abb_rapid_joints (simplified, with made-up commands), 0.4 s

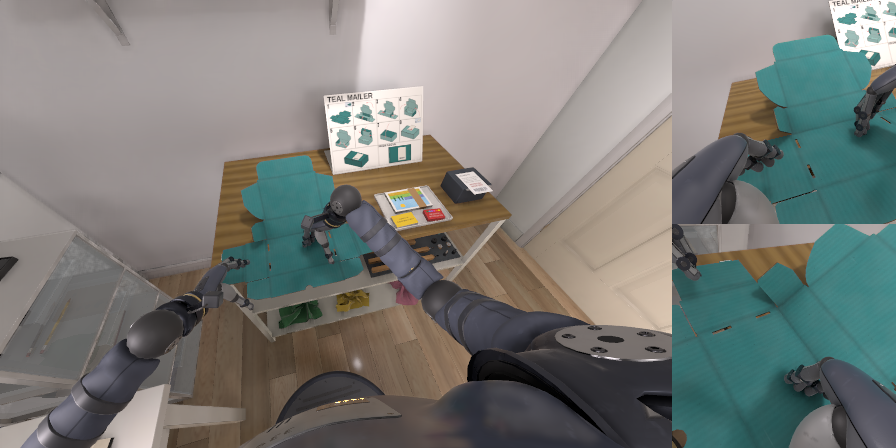R joints 30 13 -31 98 36 -92 12, 496 -55 856, -33 5 -94, 82 50 -26, 96, tips 15 -13 123, 21 106 124, 4 106 126, -13 107 121, -28 104 102. L joints -4 46 -25 132 18 -51 64, 426 144 881, 17 -49 -86, -99 -7 -15, 96, tips 15 12 123, 21 -106 124, 4 -106 125, -13 -107 122, -28 -104 102. Torso joints 716. Base. Head -14 50. Camera 121 -18 1424, 63 -16 -76, -24 -97 0
T_ROB_R: MoveAbsJ [29.5,13.3,-30.8,97.8,36.5,-92.4,12.0], v10, fine, tool0;
T_ROB_R: g_MoveTo 96.0;
T_ROB_R: Set_thumb [15.1,-12.7,122.8];
T_ROB_R: Set_index [21.1,105.9,124.1];
T_ROB_R: Set_middle [3.6,106.0,125.5];
T_ROB_R: Set_ring [-12.5,107.0,121.3];
T_ROB_R: Set_little [-28.1,104.4,102.2];
T_ROB_L: MoveAbsJ [-4.2,46.2,-25.5,132.2,18.1,-50.9,63.9], v10, fine, tool0;
T_ROB_L: g_MoveTo 96.0;
T_ROB_L: Set_thumb [15.0,12.1,123.0];
T_ROB_L: Set_index [21.0,-106.3,124.0];
T_ROB_L: Set_middle [3.9,-106.0,125.1];
T_ROB_L: Set_ring [-12.6,-107.0,121.6];
T_ROB_L: Set_little [-28.1,-104.4,102.2];
Set_torso [716.3];
Set_base [0.0,0.0,0.0];
Set_head [-14.0,50.0];

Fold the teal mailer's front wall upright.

T_ROB_R: MoveAbsJ [37.6,12.3,-36.3,87.4,41.5,-98.0,15.2], v150, fine, tool0;
T_ROB_R: Set_thumb [14.9,-12.0,123.1];
T_ROB_R: Set_index [21.1,105.6,124.3];
T_ROB_R: Set_middle [1.5,116.1,123.5];
T_ROB_R: Set_ring [-12.8,107.7,121.7];
T_ROB_R: Set_little [-28.2,104.3,102.2];
T_ROB_L: MoveAbsJ [-28.2,25.6,-31.8,136.3,-33.8,-48.4,60.4], v300, fine, tool0;
T_ROB_L: Set_thumb [15.0,12.0,123.1];
T_ROB_L: Set_index [21.3,-106.2,124.0];
T_ROB_L: Set_middle [4.0,-106.2,125.3];
T_ROB_L: Set_ring [-12.4,-106.7,121.5];
Set_torso [715.2];
Set_base [0.1,0.0,0.0];
